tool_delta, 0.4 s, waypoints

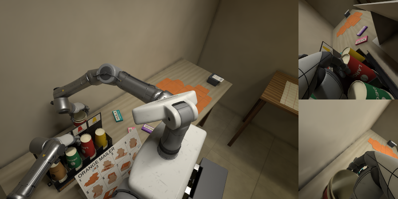R -355 956 791, -8 100 5, 51 0 86, 83, tips 11 2 134, 25 101 136, 7 102 135, -12 98 131. L -331 961 546, -9 98 15, -60 7 -80, 77, tips 11 -4 134, 26 -97 136, 7 -97 136, -11 -44 68. Base. Camera 1164, 9 69 72, 99 -12 0

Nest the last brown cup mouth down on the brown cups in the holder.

R500499499500500500483t499507500i499495500m500497500r500498500 L502498467500500500499t500500500i500500500m500499500r500501503 B500500500
